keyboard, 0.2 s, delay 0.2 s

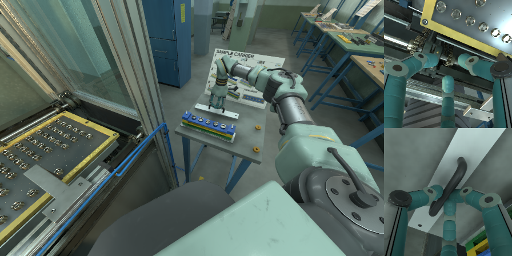R 151 481 622, -1 100 0, -40 0 -92, 6, tips 0 -16 146, 6 6 143, -5 6 143. L -565 307 -3, 0 100 0, -47 0 88, 32, tips 0 24 147, 21 -12 147, -20 -12 147. Base. Head -27 47. Camera 532, 0 73 68, 100 0 0

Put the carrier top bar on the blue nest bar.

R> r11 x6 L> x1
